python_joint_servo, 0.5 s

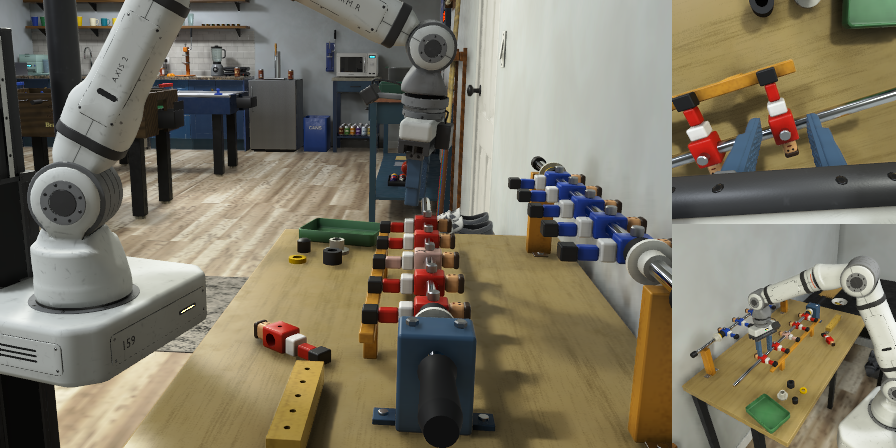R joints -22 22 96 7 66 15, 531 213 122, -9 8 -99, -7 99 8, 43. Torso joints 403. Camera 815 -848 331, -36 91 -23, 93 37 0
arm.servo_j([-0.380, 0.379, 1.669, 0.116, 1.154, 0.261])
arm.gripper.move(0.043)
torso.move(0.403)

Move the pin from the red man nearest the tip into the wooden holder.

arm.servo_j([-0.412, 0.397, 1.640, 0.010, 1.105, 0.151])
